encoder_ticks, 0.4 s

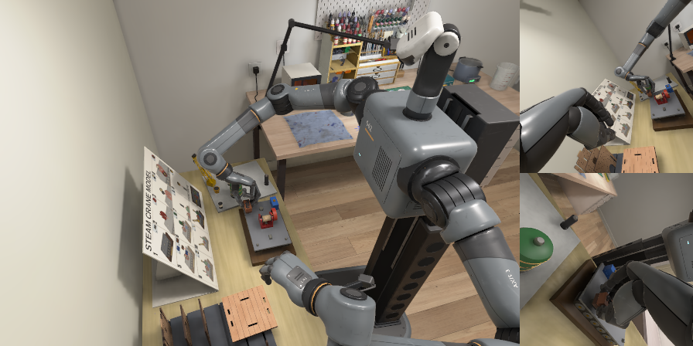R joints 61 50 -76 67 -62 99 10, 480 -147 101, -7 43 -90, -99 -12 2, 17, tips 16 29 123, 25 62 124, 6 63 124, -14 43 57. L joints -19 67 20 115 -61 58 126, 436 263 296, 20 -36 -91, -54 74 -41, 4, tips 17 -36 124, 24 -57 124, 6 -56 125, -13 -57 121. Torso joints 700. Base. Camera 525 620 948, -9 -73 -68, -99 13 -1
2738,2612,1178,2805,1340,3171,2161,17,16,29,123,25,62,124,6,63,124,-14,43,57,1833,2813,2271,3356,1355,2710,3485,4,17,-36,124,24,-57,124,6,-56,125,-13,-57,121,700,0,0,2048

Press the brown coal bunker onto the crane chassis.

2720,2608,1185,2781,1370,3172,2173,2,19,55,113,24,48,119,6,51,119,-13,43,56,1832,2813,2272,3356,1355,2710,3484,4,17,-36,123,24,-56,124,6,-57,125,-14,-58,121,700,0,0,2048
